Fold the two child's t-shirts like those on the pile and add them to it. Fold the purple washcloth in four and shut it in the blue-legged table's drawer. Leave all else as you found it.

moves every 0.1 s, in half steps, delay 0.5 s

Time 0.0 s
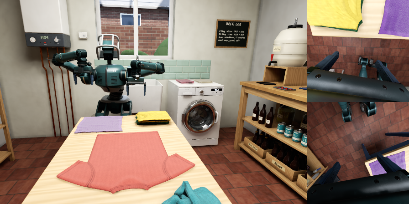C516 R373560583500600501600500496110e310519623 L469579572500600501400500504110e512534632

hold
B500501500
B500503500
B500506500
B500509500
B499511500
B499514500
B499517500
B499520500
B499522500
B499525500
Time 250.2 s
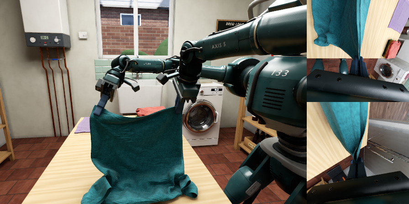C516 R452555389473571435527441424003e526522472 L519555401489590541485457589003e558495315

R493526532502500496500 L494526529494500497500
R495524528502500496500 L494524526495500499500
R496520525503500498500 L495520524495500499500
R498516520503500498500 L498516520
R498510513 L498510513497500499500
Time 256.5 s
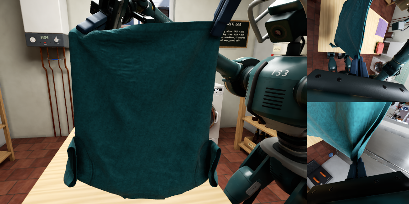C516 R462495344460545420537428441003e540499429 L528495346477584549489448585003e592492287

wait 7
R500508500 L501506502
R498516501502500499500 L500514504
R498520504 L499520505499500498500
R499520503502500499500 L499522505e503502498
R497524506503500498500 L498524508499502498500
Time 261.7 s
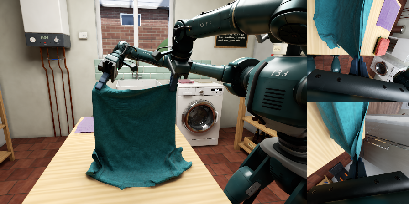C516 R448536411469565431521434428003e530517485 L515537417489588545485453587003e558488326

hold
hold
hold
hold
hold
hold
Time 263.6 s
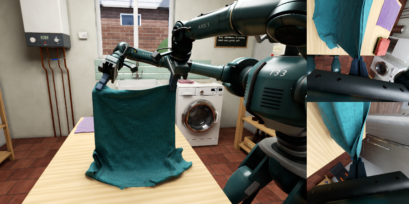C516 R448537412469565431521434428003e529517487 L515537417489588545485453587003e557488327

R507500484 L508500482 B503491500
R509500483 L509500483500502500500e511496482 B503490500
R510500481 L510500481 B503489501
R510500481 L510500481 B503489501
R510500481 L509500479 B504489501
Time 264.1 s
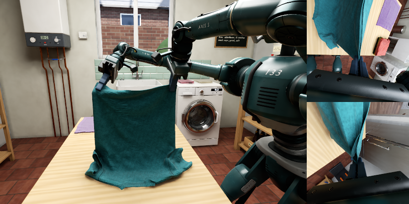C516 R448537412469565431522434428003e527516491 L515537418488588545485453587003e557488327

R509500479 L509498476 B504488501
R510500478 L512500477 B504487501
R512498477 L512500477 B504486501
R512498477500502500500 L512500477 B504486501
R513500474 L512500472 B504485501
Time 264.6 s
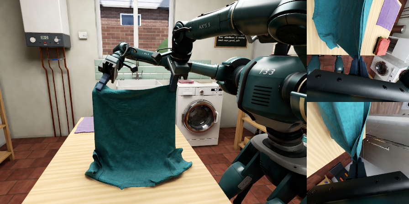C516 R448537412469565431522434428003e524516495 L515537418488588545486453587003e558488327

R513500474 L512500472 B504485501
R513500474 L513498474 B504485502
R512500472 L513500474499502498500e519500477 B504485502
R513500471 L513500471 B505484501
R513500471 L515500470 B505484501
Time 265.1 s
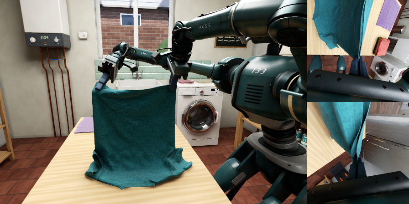C516 R448537412469565431521434428003e520514500 L515537418488588545485453587003e558489327

R513500474 L513500471 B505484501
R513500471 L512500470 B504484501
R515498470 L514500469 B504483501
R515500470 L515500470 B505483502
R513500471 L513500471 B505483502
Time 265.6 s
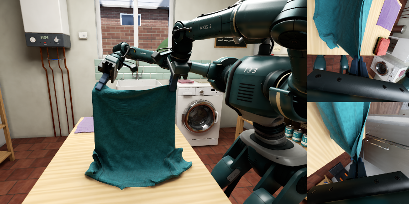C516 R448537412469565431522434428003e516513504 L515537418489588545485453587003e560490328

R512500470499502498500 L512500470 B505483501
R513498471 L514498469 B505483501
R515498470 L515498470500502500500e527508475 B505483501
R515502470 L515500470e526508478 B505483501
R513500471e503488485 L515500470e526510478 B505483501
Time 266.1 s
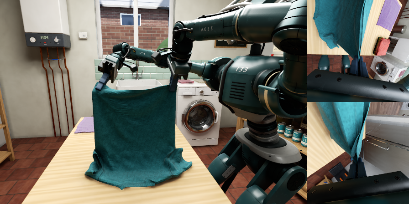C516 R448537411470565431522434428003e511512508 L515537417489589545485454587003e562493330

R513500471 L515500470e525512479 B505483502
R513498471 L513502471e525512479 B505484502
R513500471 L512500470 B505484501
R513500471 L513500471 B504484501
R513500474498502501500 L513500471 B504484501
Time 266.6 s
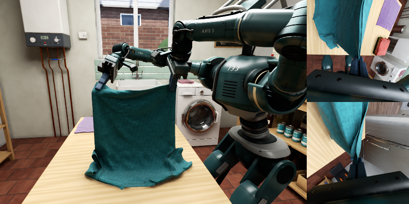C516 R448537412470566431521434428003e507510512 L515537417489588545485453587003e565496332

R513498474 L513500474 B504485501
R513500474 L512500472 B505485501
R511500475 L513500474 B504485501
R511500475 L512500477502502499500 B504486501
R512498477 L512498477 B504486501
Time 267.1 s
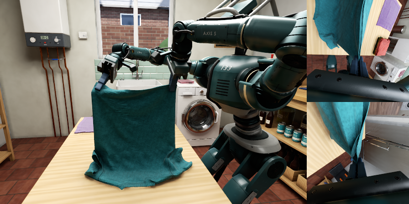C516 R448537411470565431521434428003e503508514 L515537417489588545485454587003e569499335

R512500477 L511500475500500500500 B504487501
R510500478 L509500476 B504487501
R511500480 L510500478 B504488501
R510500481 L511500480 B503488501
R508500482 L510500481 B503489501
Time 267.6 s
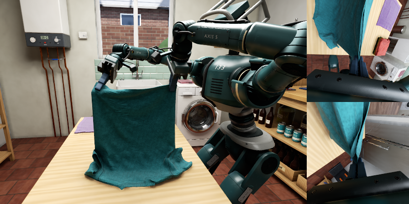C516 R448537412470565430521433429003e500507517 L515537418489588546485453587003e571504338

R508498482 L508500482 B503490501
R508500482 L508500482 B503490501
R507500484 L507500484 B502491501
R508500486500502500500 L506500487 B502492501
R506500487 L506500487 B502493501
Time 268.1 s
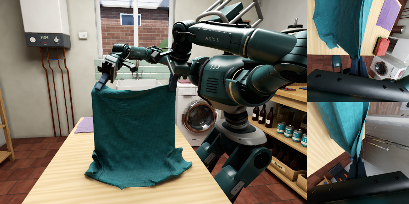C516 R448537412470565430522433429003e497507518 L515537418489588546485453587003e574507342

R505500488 L505500485 B502493500
R504500491 L505500488 B502494500
R507498492 L505500493500502500500 B502494500
R506500490 L505500493e511498498 B501495501
R503500494 L503500494 B501496501
